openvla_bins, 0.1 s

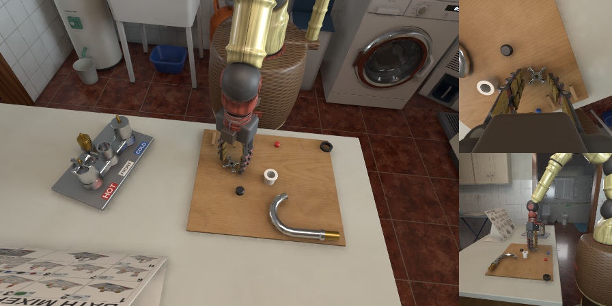R 10 19 790, -5 59 81, -86 -44 27, 53. Camera 686, 5 -60 -80

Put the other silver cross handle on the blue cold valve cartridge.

128 130 131 128 128 128 102
